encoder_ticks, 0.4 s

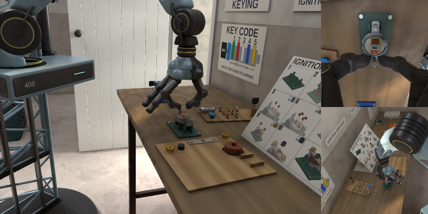R joints -60 36 -42 121 39 38 127, 557 238 77, 1 -1 -100, -72 -69 0, 16, tips 0 -21 158, 30 124 157, 0 18 160, -30 125 156. Torso joints 469. Camera 887 -555 376, -44 83 -33, 88 48 3
1364,2452,1568,3423,2491,2476,3496,16,0,-21,158,30,124,157,0,18,160,-30,125,156,469

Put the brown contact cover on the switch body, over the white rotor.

1395,2354,1584,3472,2513,2334,3385,14,0,-20,158,30,124,157,0,18,160,-30,125,157,469
